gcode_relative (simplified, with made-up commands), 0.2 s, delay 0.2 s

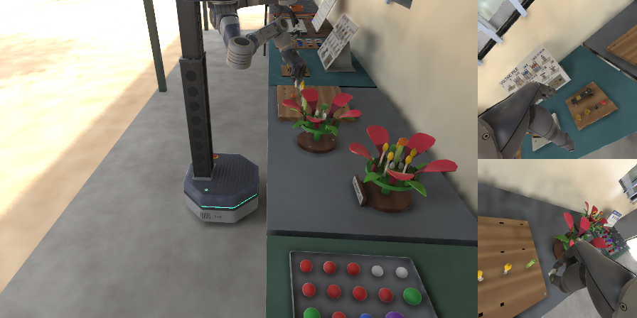R 407 -291 1017, 0 0 -100, 71 -71 0, 2, tips 15 35 124, 17 58 125, 7 44 64, -10 41 58, -21 41 52. L 370 371 1112, -1 0 -100, -100 0 1, 96, tips 15 12 123, 21 -106 124, 4 -106 125, -13 -107 122, -28 -104 102. Base. Camera 272 -1591 1519, -8 81 -58, 100 9 -2

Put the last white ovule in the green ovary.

T1 G91 G1 X16.2 Y-49.5 Z10.8 A0.0 B0.0 C0.0 S0.0
T1 M100 (little) -0.5 1.4 -1.0
